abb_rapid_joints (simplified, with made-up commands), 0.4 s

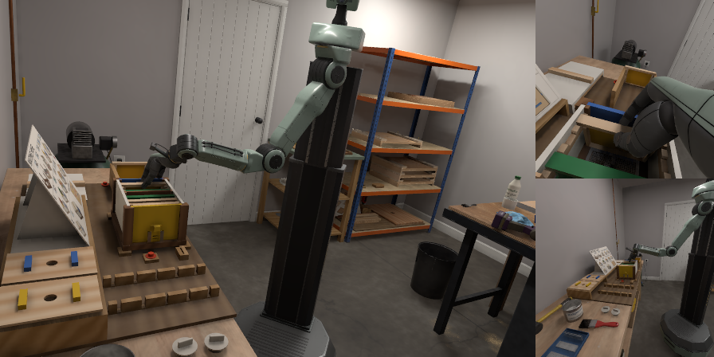R joints 41 26 78 -46 -85 102, 460 -546 170, 20 -40 -90, -75 -65 11, 4, tips 19 40 148, 21 71 150, 9 54 76, -13 51 67. Torso joints 826. Base. Camera 1653 257 679, -92 -25 -29, -31 94 15
MoveAbsJ [41.2,25.6,77.9,-46.4,-85.0,101.9], v10, fine, tool0;
g_MoveTo 3.7;
Set_thumb [19.4,40.0,148.2];
Set_index [21.3,71.3,149.8];
Set_middle [8.5,54.2,76.0];
Set_ring [-13.3,51.1,67.1];
Set_torso [826.1];
Set_base [0.0,0.0,0.0];

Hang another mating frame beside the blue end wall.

g_MoveTo 5.4;
Set_thumb [19.4,39.0,148.2];
Set_index [21.3,72.4,149.8];
Set_middle [8.5,53.8,76.1];
Set_ring [-13.3,51.1,67.0];
Set_base [0.1,0.0,0.0];
